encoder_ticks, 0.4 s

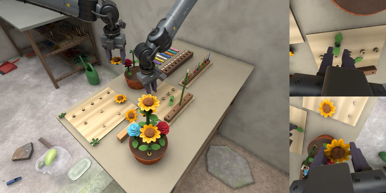R joints -5 34 -81 108 1 -75 112, 66 -72 191, 1 0 -100, -50 -87 0, 55. L joints 7 13 -74 68 -15 -64 -80, 194 56 67, 3 14 -99, -24 96 13, 24. Torso joints 782. Base. Camera 723 -150 601, -67 22 -71, 32 95 -2
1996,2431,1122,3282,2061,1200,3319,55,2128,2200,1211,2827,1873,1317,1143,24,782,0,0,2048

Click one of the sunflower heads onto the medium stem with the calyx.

2082,2332,916,3280,2192,1101,3366,45,2128,2200,1211,2829,1873,1316,1144,24,782,0,0,2048
